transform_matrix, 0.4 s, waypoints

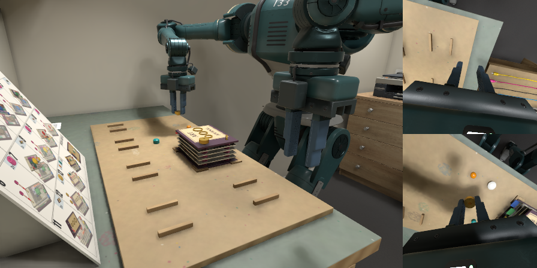R 357 -151 894, 1 -1 -100, -65 76 -2, 23. L 366 400 942, 0 0 -100, 1 100 0, 34. Base. Camera 664 649 1097, -42 -85 -32, -90 45 -1
right matrix: -0.761 -0.649 0.008 0.357 -0.649 0.760 -0.014 -0.151 0.003 -0.016 -1.000 0.894; gripper: 0.023
left matrix: -1.000 0.006 0.000 0.366 0.006 1.000 -0.004 0.400 0.000 -0.004 -1.000 0.942; gripper: 0.034
base: 0.000 0.000 0.000

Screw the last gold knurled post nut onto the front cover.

right matrix: -0.565 -0.825 0.006 0.349 -0.825 0.565 -0.003 -0.002 -0.001 -0.006 -1.000 0.911; gripper: 0.014
left matrix: -1.000 0.008 0.000 0.366 0.008 1.000 -0.004 0.400 0.000 -0.004 -1.000 0.942
